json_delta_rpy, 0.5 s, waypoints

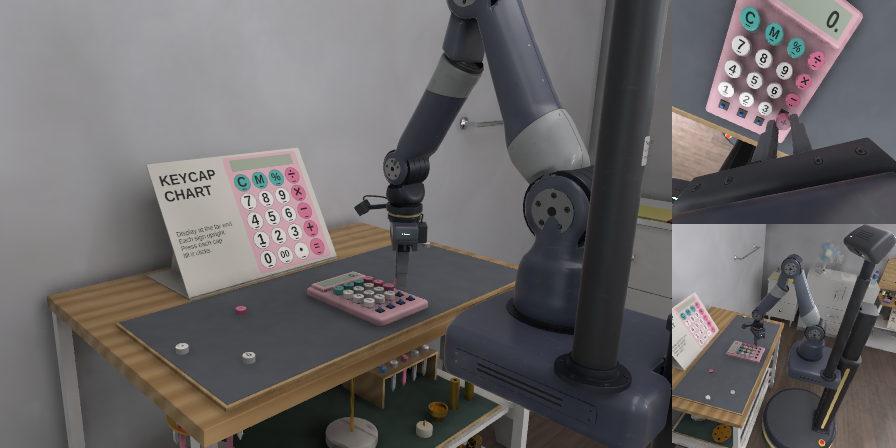R 398 -10 65, 1 0 -100, 71 -70 0, 20. Base. Camera -334 840 474, 71 -65 -26, -67 -74 1

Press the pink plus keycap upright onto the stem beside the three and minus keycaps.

{"arm": {"position": {"x": -0.2, "y": 0.4, "z": -22.0}, "grip": 0.00}}
